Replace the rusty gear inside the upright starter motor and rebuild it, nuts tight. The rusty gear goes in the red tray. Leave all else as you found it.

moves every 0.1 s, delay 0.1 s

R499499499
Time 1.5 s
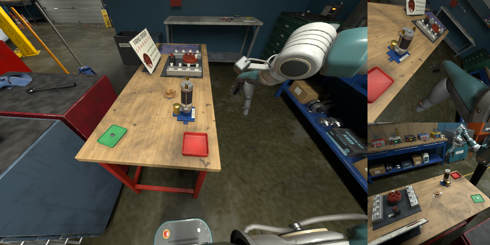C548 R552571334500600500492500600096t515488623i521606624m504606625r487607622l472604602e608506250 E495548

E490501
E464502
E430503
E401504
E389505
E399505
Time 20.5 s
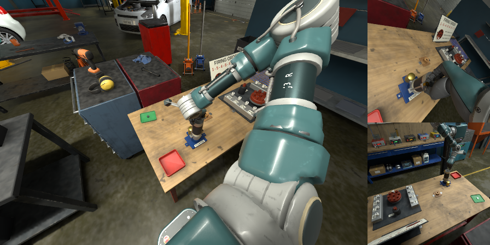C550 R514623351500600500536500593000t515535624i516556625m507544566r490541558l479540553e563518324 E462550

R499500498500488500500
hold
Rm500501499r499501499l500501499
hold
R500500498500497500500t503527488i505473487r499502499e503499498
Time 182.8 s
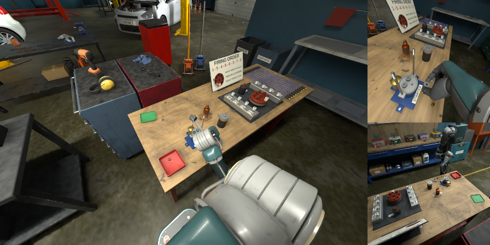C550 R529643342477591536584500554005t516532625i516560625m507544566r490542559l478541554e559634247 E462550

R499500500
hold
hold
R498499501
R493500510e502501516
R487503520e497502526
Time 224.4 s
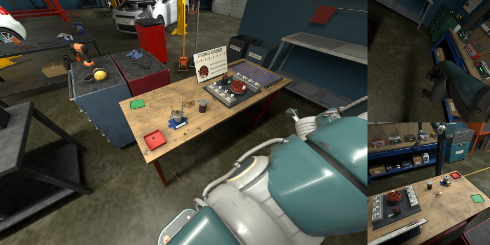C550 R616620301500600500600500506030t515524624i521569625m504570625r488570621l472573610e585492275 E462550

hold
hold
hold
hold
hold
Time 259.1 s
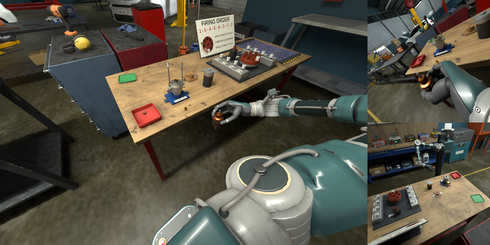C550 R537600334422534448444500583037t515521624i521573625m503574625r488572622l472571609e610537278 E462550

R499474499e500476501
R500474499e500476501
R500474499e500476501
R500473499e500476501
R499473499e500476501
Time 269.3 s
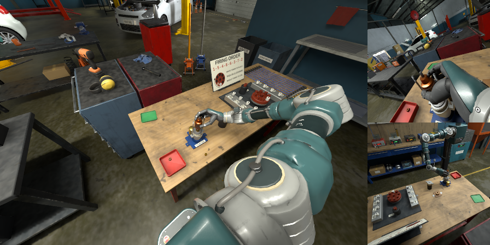C550 R520633355419538455447484583036t515522624i521572625m503573625r488570621l472571609e595559308 E462550

hold
R500498499
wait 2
R500499498
R500501498
R500502498
R500503499
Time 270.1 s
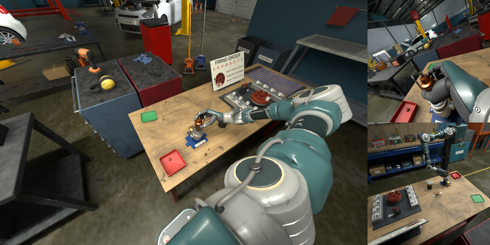C550 R520634355419538455447484583036t515522624i521572625m503573625r488570621l472571609e595559309 E462550

R500502499
R500502499
R499502498t502529491i499485497m502491498
R499503498
R500503498
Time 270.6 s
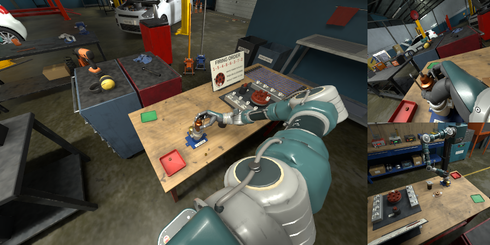C550 R520636355419538455447484583036t515522624i521572625m503574625r488570621l472571609e594560309 E462550

R501502499
R500502499t502526493i500487497m501492498
R500502498t502524494
R500501498t502523494i500488497m500492498r500497499
Rt502522494i499489497m500493498
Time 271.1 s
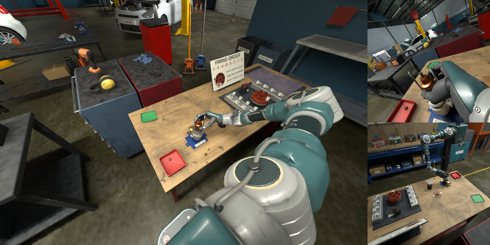C550 R520638355419538455447485583036t514521624i521572625m504574626r488570621l472571609e593562310 E462550

hold
Rt503524494i499488497m501492498
Rt503530491i500485496m501491497r501496499
R500500498t502524493i500488497m500492498r500497499
Rt500508498i500496499m500497499r500499500
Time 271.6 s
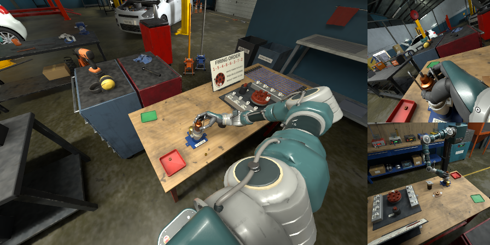C550 R520638355419537455447484583036t515522624i521572625m504574626r488570621l472571609e593562310 E462550

Rt499499500i499501500m500501500r500501500l500501500
Rt500498500i499501500m500502500r500502500l500502500
Rt500498500i500502500m500502500r500502500l500503500
Rt500498500i500502500m500502500r500503500l500503500
Rt500494500i500506500m500505500r500507500l500507500
Rt500490500i500510500m500510500r500512500l500514500
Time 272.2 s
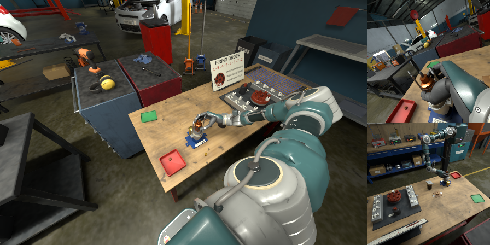C550 R520639355419538455447484583042t515519624i521575625m504576626r487573621l472573609e593562311 E462550

Rm500507500
Ri500505500
hold
Rr500501500
R499498499
R499492499
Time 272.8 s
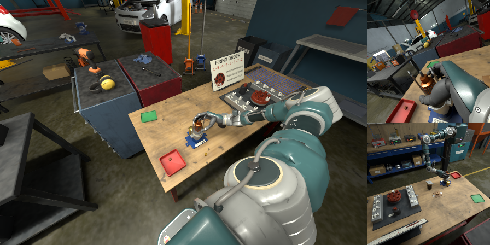C550 R520639355419538455447484583061t515509624i521585625m504584626r487584621l472587609e593562311 E462550

R499486498
R500481498
R500478498
R500470498
R500463498
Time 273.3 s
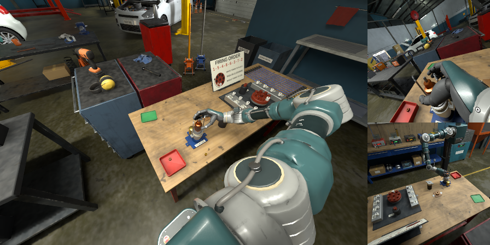C550 R520632355419538455447484583061t515509624i521585625m504584626r487585621l472587609e596558308 E462550

R500457498500499500500
R499456498e514486481
R499459498e512490482
R499465498
R500479498
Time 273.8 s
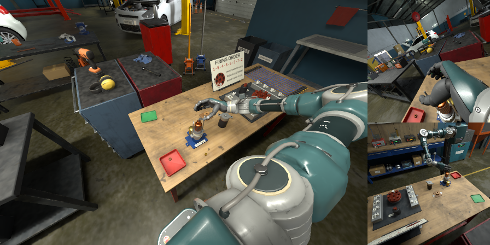C550 R520612355419538455446484583061t515509624i521585625m504584626r487585621l472587609e603550299 E462550

hold
hold
hold
hold
hold
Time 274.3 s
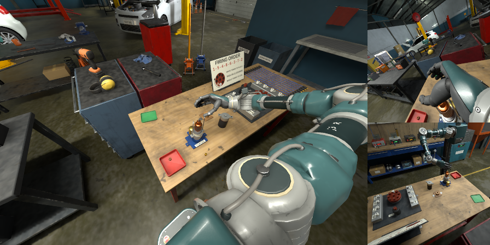C550 R520607355419538455446484583061t515509624i521585625m504584626r487585621l472587609e604548296 E462550

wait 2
R504499496504501493500
R508498493509502485500
R513497490513503478500
R515497488516504474500
R518497487517504471500
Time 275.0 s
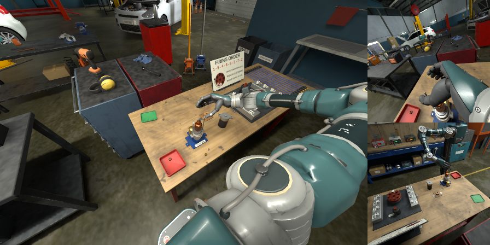C550 R523608353426555461446485583061t515509624i521585625m504584626r487585621l472587609e607543290 E462550

R518498487518504470500
R519500487518504470500
R520501487518503471500
R522502486517503471500
R523504485518503470500
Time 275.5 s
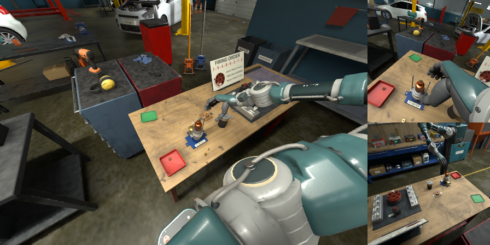C550 R535609349462592490445486582061t515509624i521585625m504584626r487585621l472587609e605521278 E462550

R525505484518503470500
R528506484518502470500e464456507
R533509483518502471500e465467514
R538511481518502471500
R544513480517501472500
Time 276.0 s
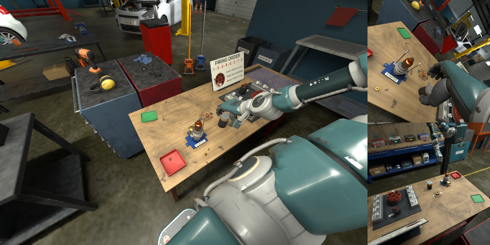C550 R551612343511597521442489581061t515509624i521585625m504584626r487585621l472587609e589497279 E462550

R549514479516501474500
R551516478514500478500e510519517
R552516478511500481500e512522517
R551517479508499484500e513523514
R551518480506499487500e514525512
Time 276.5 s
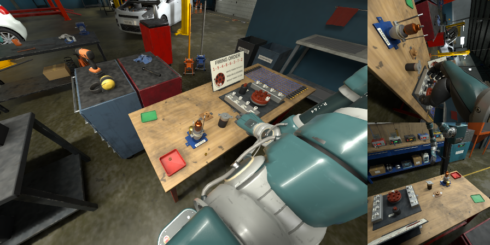C550 R576618333547577544439492579061t515509624i521585625m504584626r487585621l472587609e588501288 E462550

R550520480504499490500e513526512
R550521481503499493500e512526512
R549523481501498495500e512529512
R548526482500498496500e512533513
R545531484499499496500
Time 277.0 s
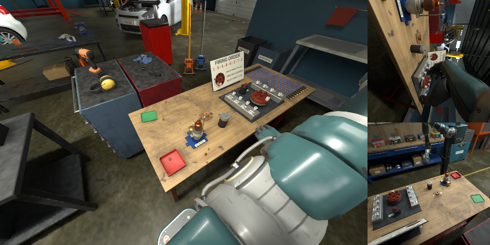C550 R601628324556566550436496577061t515509624i521585625m504584626r487585621l472587609e595514293 E462550

R539536486499499497500
R527536490499499498500
R515532494499499499500
R505520497
R500508499
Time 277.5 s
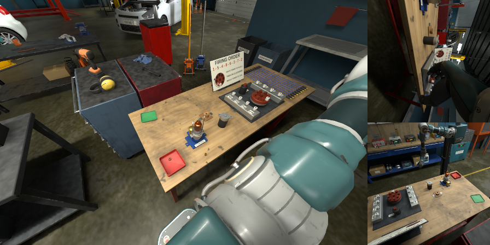C550 R618646318557564551434499575061t515509624i521585625m504584626r487585621l472587609e599534300 E462550

hold
hold
R499499500
hold
R499499501
R499499501
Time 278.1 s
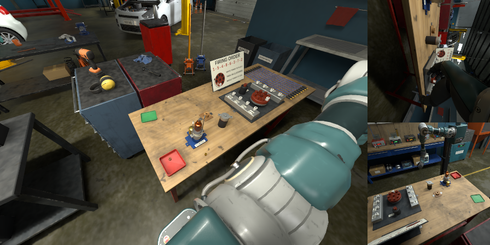C550 R619648318557564551434499575061t515509624i521585625m504584626r487585621l472587609e600536300 E462550

hold
hold
Ri500501500m500499499
Rt500495501i499506501m500488496r500494499l501498500
Rt500488501i497514501m501470480r501474489l503481500
Rt500482500i495518499m502464462r502457465l506460487
